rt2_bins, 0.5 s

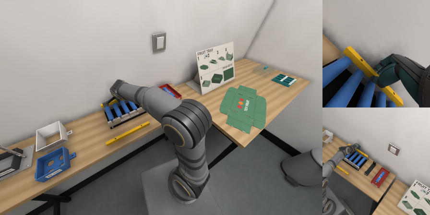R 538 208 54, 22 4 -97, 95 23 22, 7, tips 11 29 103, 17 49 105, 0 49 105. Camera 12 131 479, 64 -24 -73, -35 -94 0

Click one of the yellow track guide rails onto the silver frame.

0 128 127 136 128 128 128 255 128 128 128 128 127 127 128 129 129
